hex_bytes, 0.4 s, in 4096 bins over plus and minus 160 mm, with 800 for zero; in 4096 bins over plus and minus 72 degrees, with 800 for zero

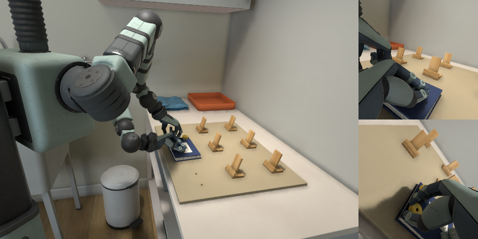R -20 426 837, 0 100 1, 97 0 25, 17, tips 17 25 103, 20 49 103, 5 62 106, -8 35 49. L 33 416 723, 88 46 -15, -28 23 -93, 0, tips 11 -34 104, 18 -40 105, 3 -41 105, -9 -39 100. Base. Camera 472, 2 38 92, 100 -4 0

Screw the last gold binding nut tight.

80080080080080080094F7F18008047F781C80E8017D380E7F4801825803804804800800800FFF800800800800800800800800800800800800800800800
